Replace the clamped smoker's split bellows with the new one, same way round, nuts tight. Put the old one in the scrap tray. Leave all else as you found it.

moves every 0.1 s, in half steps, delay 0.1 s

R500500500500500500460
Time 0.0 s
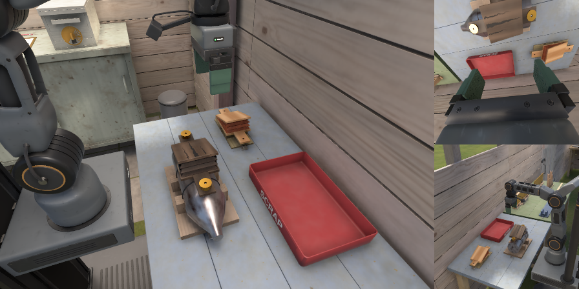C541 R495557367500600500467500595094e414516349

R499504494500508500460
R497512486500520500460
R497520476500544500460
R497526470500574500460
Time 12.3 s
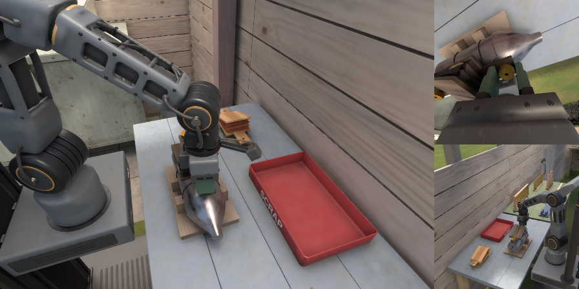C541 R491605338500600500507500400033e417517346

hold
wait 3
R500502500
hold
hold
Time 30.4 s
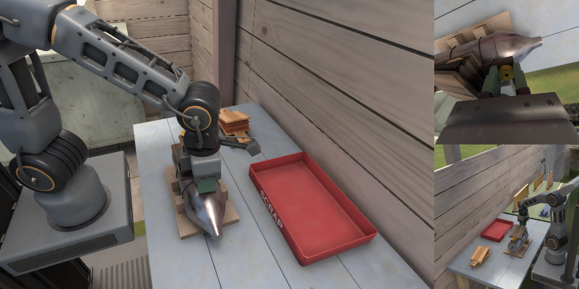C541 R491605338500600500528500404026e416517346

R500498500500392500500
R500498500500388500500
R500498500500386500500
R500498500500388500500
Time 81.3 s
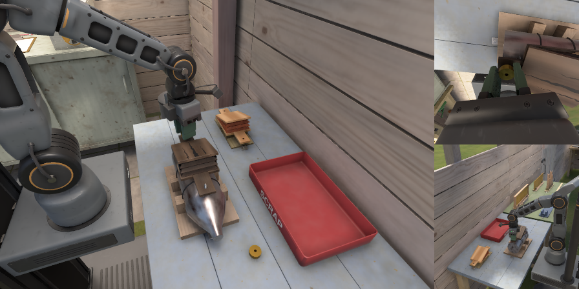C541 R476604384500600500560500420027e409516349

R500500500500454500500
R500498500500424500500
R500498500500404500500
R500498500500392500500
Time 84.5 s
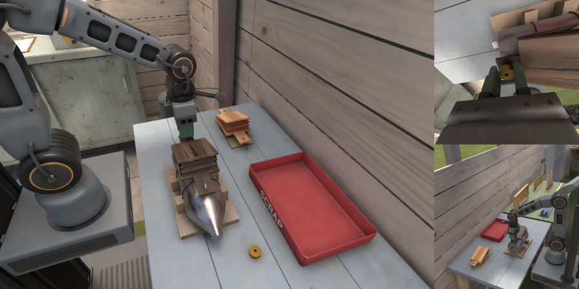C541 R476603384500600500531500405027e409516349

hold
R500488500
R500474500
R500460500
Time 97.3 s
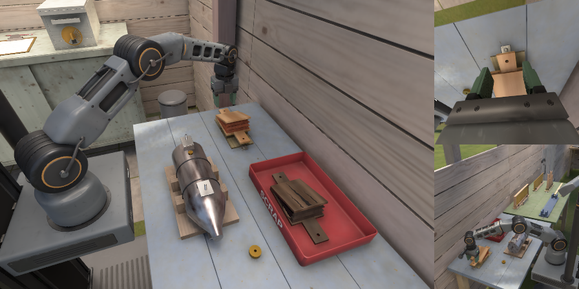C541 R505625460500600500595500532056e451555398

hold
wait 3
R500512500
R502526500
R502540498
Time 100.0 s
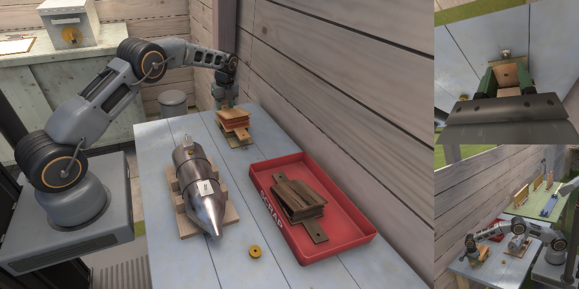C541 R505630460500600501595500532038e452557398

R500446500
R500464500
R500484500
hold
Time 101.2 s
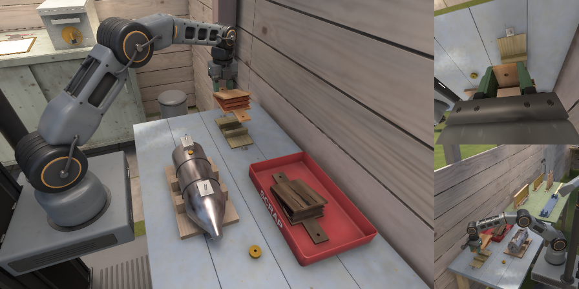C541 R501605449500600501595500532038e444540388

R465466408
R464472406
R462480404
R462486400
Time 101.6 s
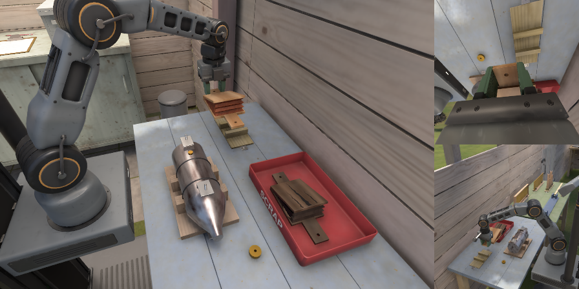C541 R494599429500600501595500532038e434526373

R462490400
R462494400
R462498402
R462502402
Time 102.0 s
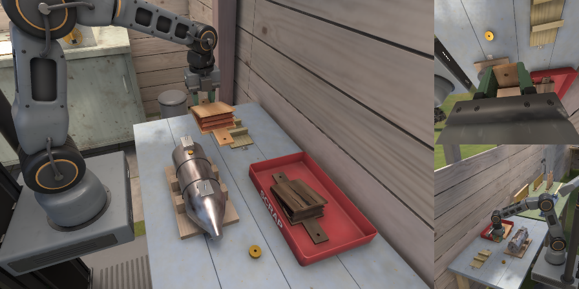C541 R486598411500600501595500532038e425520363

R462506402
R464510406
R470514420
R478516441
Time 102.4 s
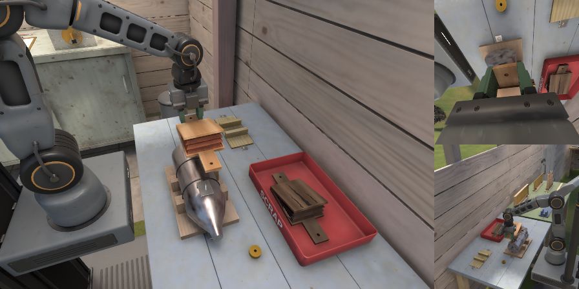C541 R478600390500600501595500532038e413516351

R488516465
R494514481
hold
R500502498
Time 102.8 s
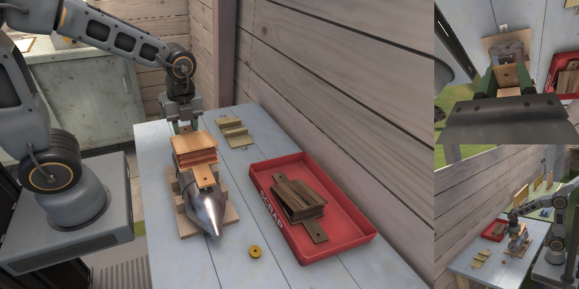C541 R476603384500600500595500532038e409516348

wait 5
R500500500
R500502500
R500506500
R500508500
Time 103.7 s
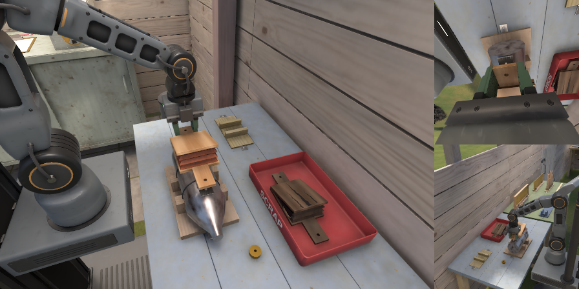C541 R476604384500600500595500532038e409516349

R500512500
R500516500
R500518500
R500518500
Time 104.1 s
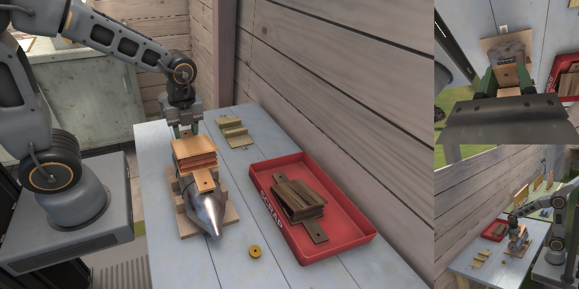C541 R476607384500600500595500532038e410516349

R500514498
R500510498
R500506500
hold
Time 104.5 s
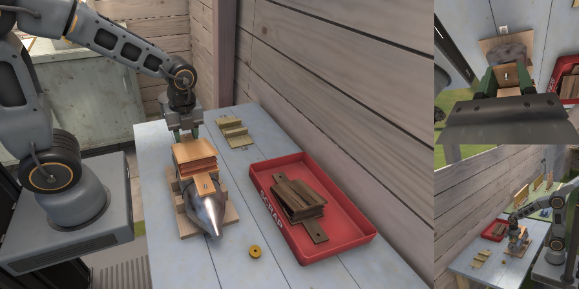C541 R476610384500600500595500532038e412516350

hold
hold
R500500500500500500512
hold
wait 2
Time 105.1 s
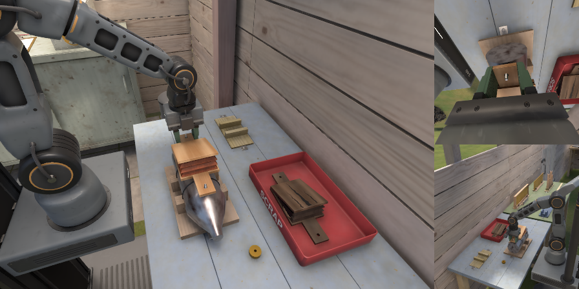C541 R476610384500600500595500532048e412516350

hold
hold
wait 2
R500484500
R500466500500498500494
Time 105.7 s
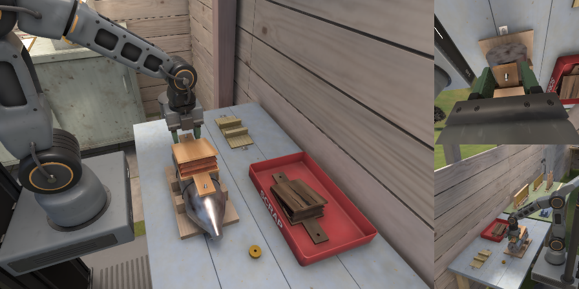C541 R476610384500600500595500532050e412516350

R500452504500490500500
R499448514500478500500
R496454540500448500500
R493470564500420500500
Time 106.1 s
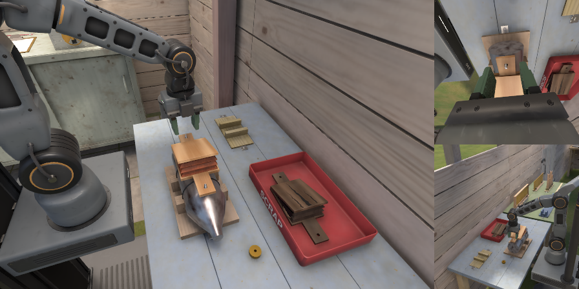C541 R476600386500600500590500544044e408516348

R492494582500404500500
R492518582500402500500
R492542576500398500500
R495558564500400500500
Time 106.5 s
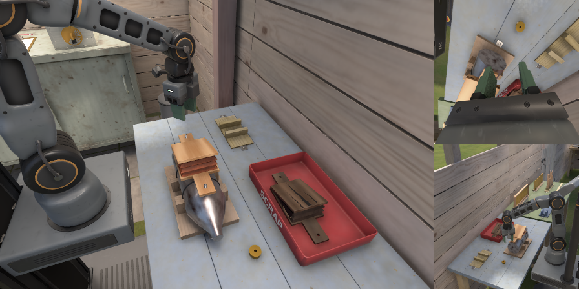C541 R474600403500600500540500592044e413516352

R497572552500398500500
R496580540500400500500
R495586530500400500500
R498584520502404500500
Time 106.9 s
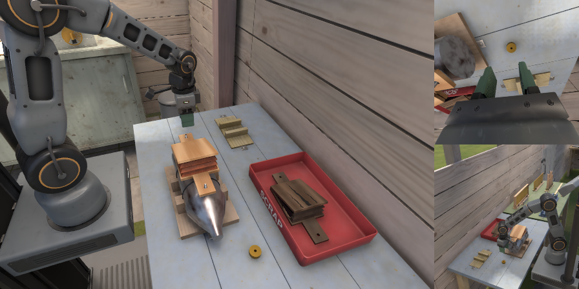C541 R473615413500600499466501594044e421519362

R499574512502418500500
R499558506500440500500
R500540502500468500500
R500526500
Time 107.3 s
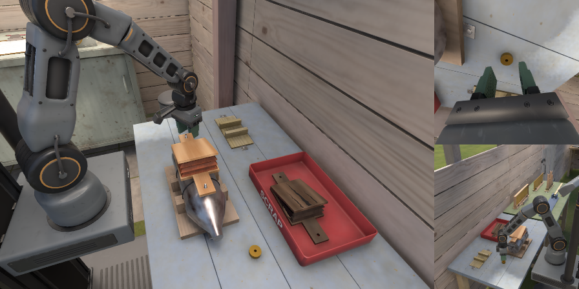C541 R473630416500600500423500563044e429523370

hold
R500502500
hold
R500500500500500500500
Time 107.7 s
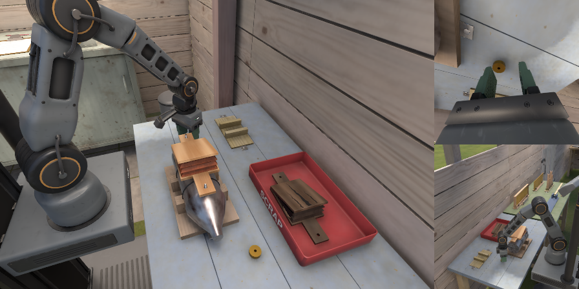C541 R473632416500600500422500562044e430524372

hold
hold
hold
R513498495500502500500
R529498491500506500500
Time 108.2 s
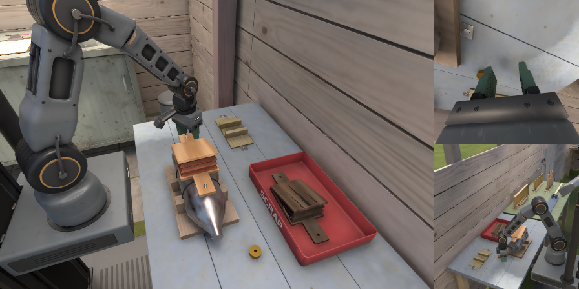C541 R473632416500600500422500562044e430524372

R548496487500512500500
R558496482500516500500
R556498484500516500500
R546502487500512500500
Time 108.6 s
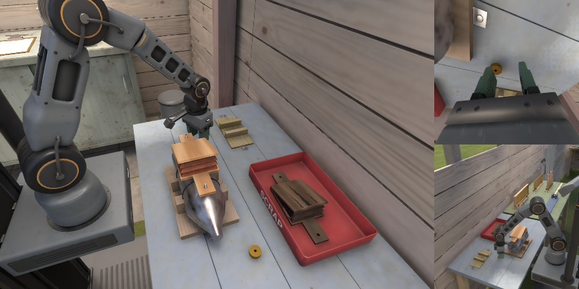C541 R485632412500600500429500570044e436526371

R529504491500508500500
R517502494
hold
R502502500
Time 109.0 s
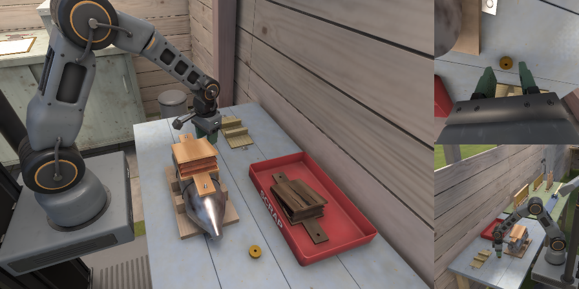C541 R489632411499600500431499573044e438527372

hold
R500500500
hold
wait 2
R500510500
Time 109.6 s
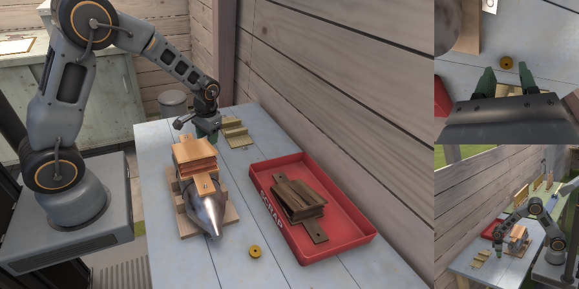C541 R489632411500600500431500573044e438527372

R502520500
R502530500
R502534500
R500528500
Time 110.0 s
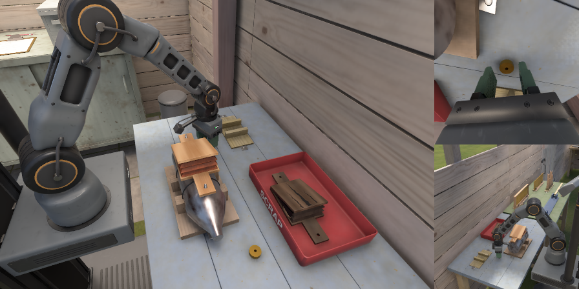C541 R489637411500600500431500573044e440529373

R500518500
hold
hold
R500500500500500500460
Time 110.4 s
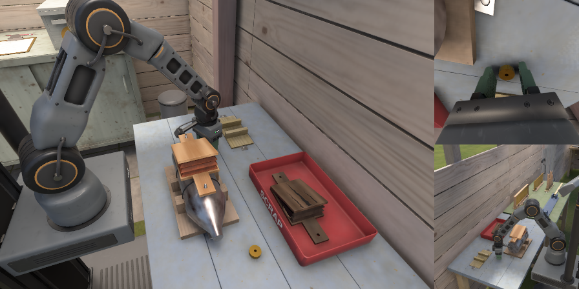C541 R489640411500600500431500573044e442531374

R500500500500500500460
R500500500500500500460
hold
R500500500500500500460
R500500500500500500467
hold
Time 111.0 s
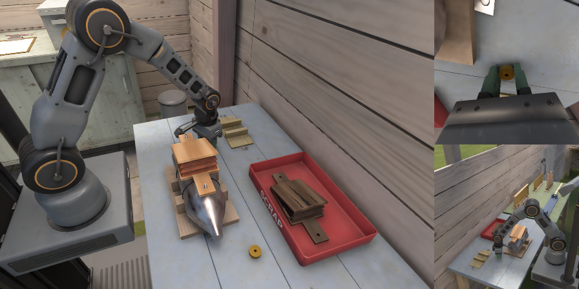C541 R489640411500600500431500573027e442531375

hold
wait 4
R500490500
R500478500
R500460500
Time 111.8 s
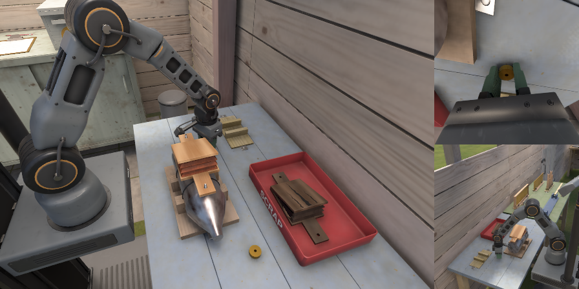C541 R489638411500600500431500573026e441530374

R500444500
R498422498
R498408496500496500500
R497414492500478500500
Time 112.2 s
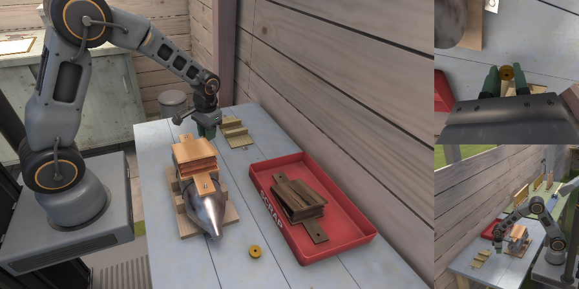C541 R489623411500600500430500572026e434524368

R497432492498456500500
R495448489498430500500
R493452487500410500500
R492456481500400500500
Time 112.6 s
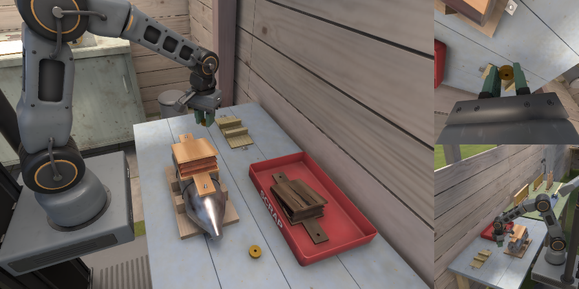C541 R488611409500600500408500540026e429521365

R488462477500398500500
R485470470500398500500
R482476464498398500500
R480480460498398500500
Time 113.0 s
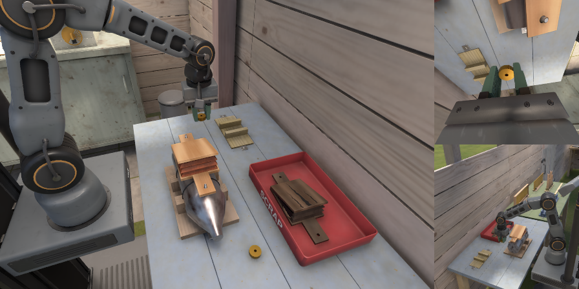C541 R485603403500600500406500466026e423519359

R480480462500398500500
R480480462500400500500
R480482460498400500500
R480482460498400500500
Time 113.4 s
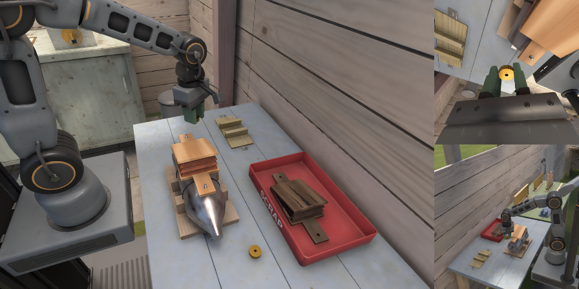C541 R480599393500600500464500407026e414516352

R482484462500402500500
R483488466500418500500
R487492472500436500500
R490498481498460500500
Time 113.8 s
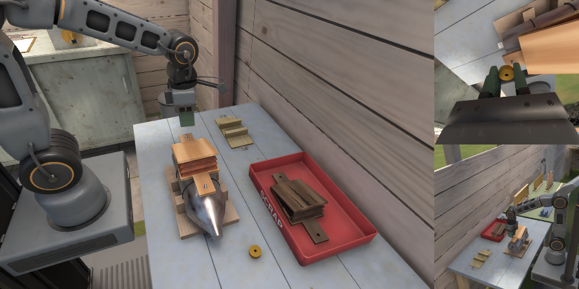C541 R477596387500600500519500402026e408516349

R493502485498482500500
R497502492
hold
R500500500
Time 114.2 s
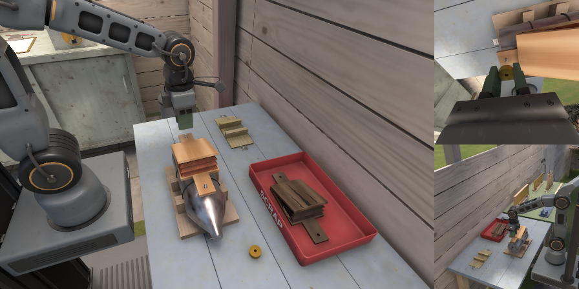C541 R476596384500600500532500405026e406516347

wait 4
R500508500
R500518500
R500526500
R500528500
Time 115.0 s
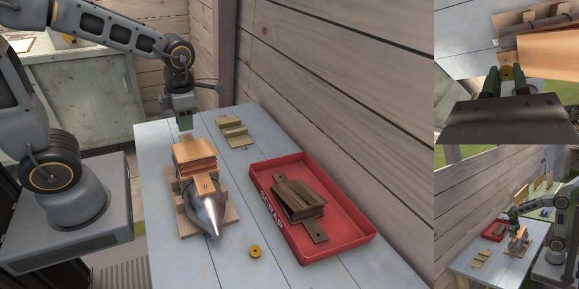C541 R476598384501600500532500405026e407516348

R500524500
R500518500
R500514500
R500510500500504500500
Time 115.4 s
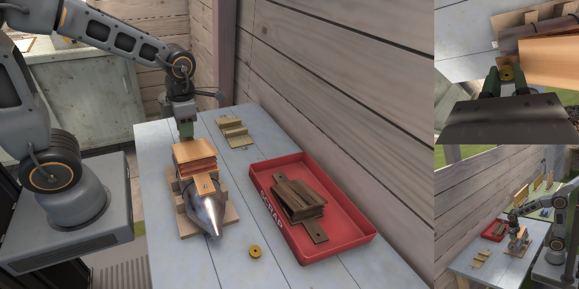C541 R476603384500600500532500405026e409516349

R500504500502528500500
R500502500502560500500
R500502500500588500500
R500502500500604500500
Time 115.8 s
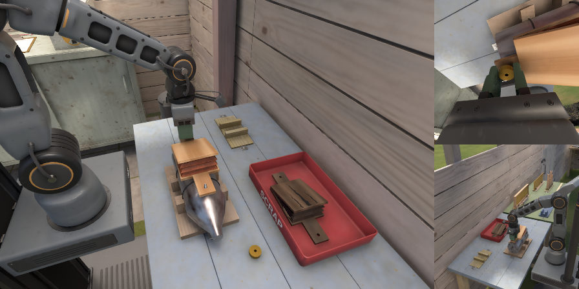C541 R476605384500600500510500401026e409516349

R500502500502610500500
R500502500502614500500
R500502500502614500500
R500500500502614500500
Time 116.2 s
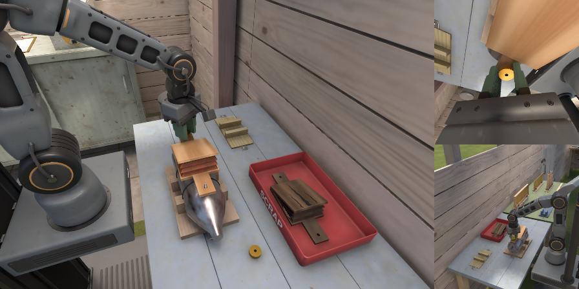C541 R476605384500600499429500430026e410516349

R500500500502614500500
R500500500502612498500
R500500500500612498500
R500500500500612500500
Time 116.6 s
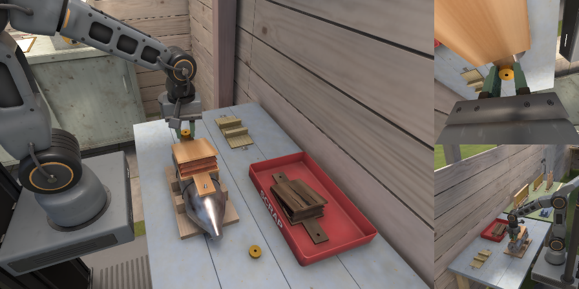C541 R476605384500600500400500495026e410516349

R500500500500612500500
R500500500500612498500
R500500500500612498500
R500500500500612498500
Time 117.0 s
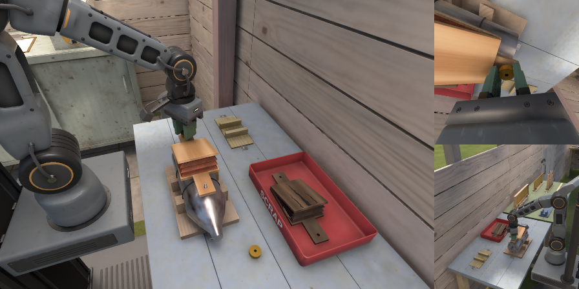C541 R476605384500600500437500578026e409516349

R500500500500612498500
R500500500500610500500
R500500500500612500500
R500500500500614500500
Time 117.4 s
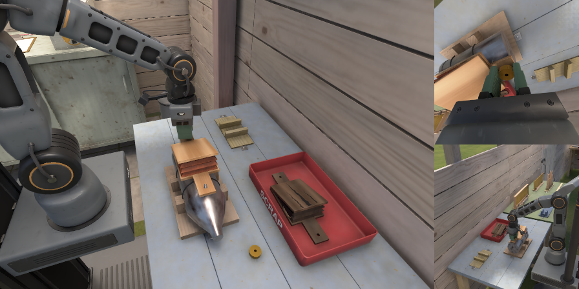C541 R476605384500600500515500599026e409516349

R500500500500612500500
R500500500500612500500
R500500500500612500500
R500500500500614500500
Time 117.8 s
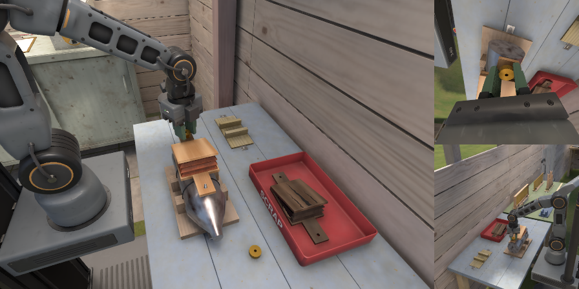C541 R476605384500600500577500564026e410516349

R500500500500612500500
R500500500500610500500
R500500500500612500500
R500500500500612500500
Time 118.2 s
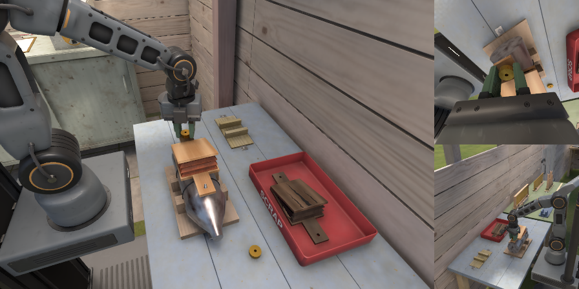C541 R476605384500600500599500486026e410516349

R500500500500596498500
R500500500500576498500
R500500500500544500500
R500500500500516500500
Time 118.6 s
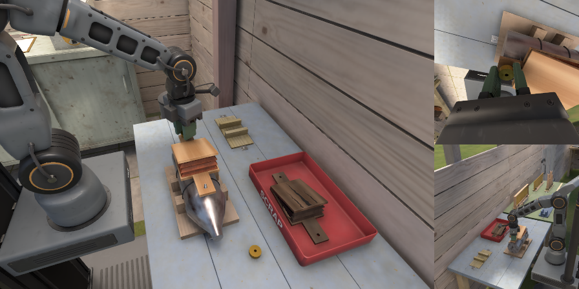C541 R476605384500600500563500422026e410516349

hold
hold
R500500500500500500510
R500500500500500500507
hold
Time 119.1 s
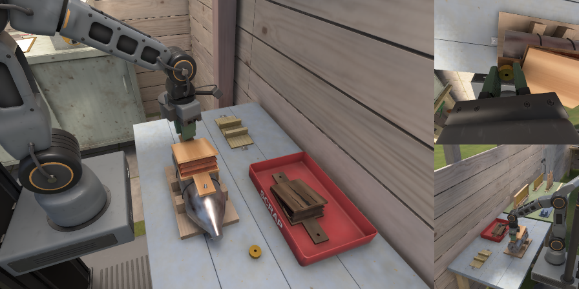C541 R476605384500600500560500420026e410516349

hold
R500500500500496500500
R500500500500470500500
R500500500500440500500
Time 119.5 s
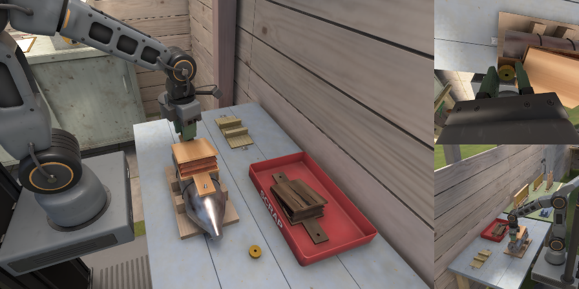C541 R476605384500600500563500423033e410516349

R500500500500414500500
R500500500500398500500
R500500500500390500500
R500498498500386500500
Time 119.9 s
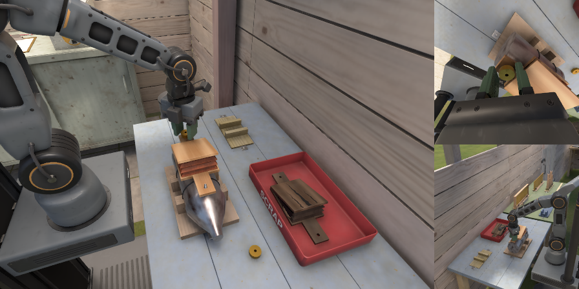C541 R476605384500600500598500479033e410516349

R500498498500388500500
R500500500500388500500
R500500500500388500500
R500500500500388500500
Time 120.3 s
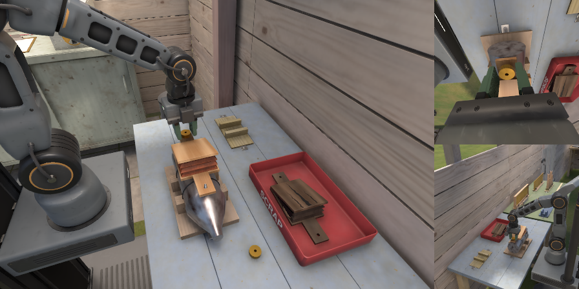C541 R476605384500600500581500558033e409516349

R500500500500388500500
R500500500500390500500
R500500500500390500500
R500500500500388500500
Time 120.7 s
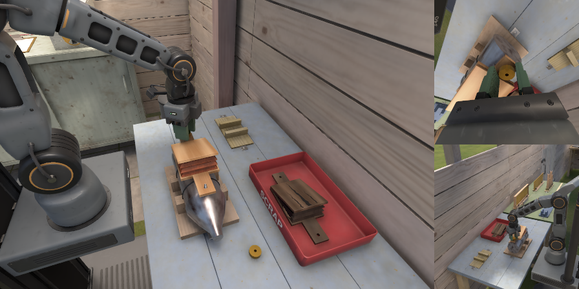C541 R476605384500600500512500599033e409516349

R500500500498388500500
R500498500498388500500
R500498500500388500500
R500500500500388500500
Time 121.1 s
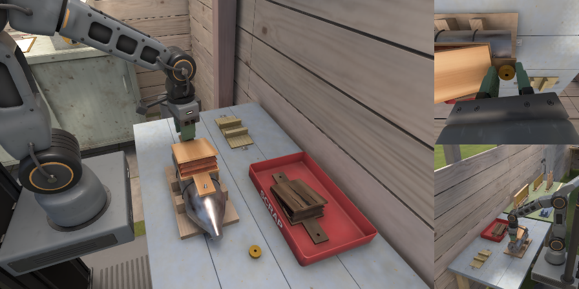C541 R476605384500600500442500582033e409516349

R500500500500388500500
R500500500500386500500
R500500500500388500500
R500500500500388500500
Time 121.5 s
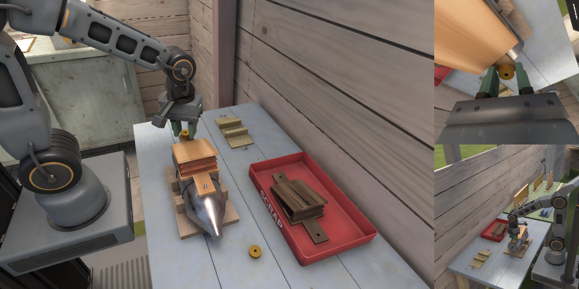C541 R476605384500600500401500512033e409516349

R500500500500390500500
R500500500500388500500
R500500500500386500500
R500500500500388500500
